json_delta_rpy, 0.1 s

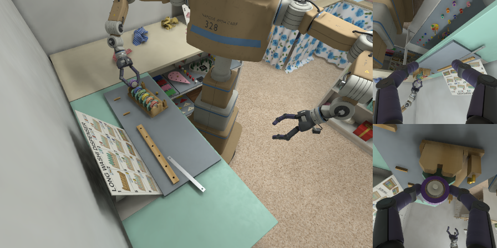R 339 -429 911, 36 55 -75, -92 36 -18, 42, tips 0 -29 146, 0 29 146. L 407 368 1008, 12 -63 -77, 98 18 0, 57, tips 0 37 146, 0 -36 146. Base. Camera 1003 236 1675, -55 -26 -80, -43 90 0

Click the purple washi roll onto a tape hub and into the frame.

{"right": {"position": {"x": 0.0, "y": 0.3, "z": -3.6}, "grip": 0.21}, "left": {"grip": 0.46}}
